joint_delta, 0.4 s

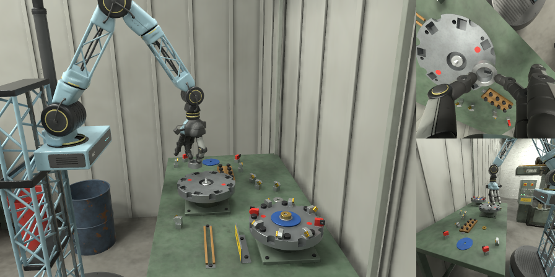R joints 5 26 16 124 -14 32 -106, 575 75 1046, 0 -1 -100, -61 79 0, 37, tips 0 -31 176, 30 103 174, 0 29 178, -30 103 174. Torso joints 624. Base. Camera 631 -1371 1595, 0 95 -31, 100 -1 -3

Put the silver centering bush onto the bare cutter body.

R576523503452492527407485t500526490i500505497m500463484r500505497 B500500500
